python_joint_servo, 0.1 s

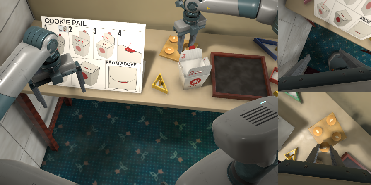R joints 105 43 -106 89 -79 84 -133, 666 -296 72, 0 0 -100, -6 -100 0, 44. L joints 115 48 -96 102 109 -98 55, 576 284 203, 0 0 -100, 0 -100 0, 128. Torso joints 543. Base. Camera -8 291 973, 51 -26 -82, -46 -89 0
right.servo_j([1.838, 0.743, -1.854, 1.545, -1.372, 1.473, -2.319])
right.gripper.move(0.044)
left.servo_j([2.001, 0.838, -1.679, 1.783, 1.895, -1.716, 0.954])
left.gripper.move(0.128)
torso.move(0.543)
base.move(0.000, 0.000, 0.000)

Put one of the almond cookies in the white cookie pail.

right.servo_j([1.917, 0.729, -1.817, 1.508, -1.313, 1.574, -2.332])
right.gripper.move(0.042)
base.move(0.000, 0.000, 0.001)
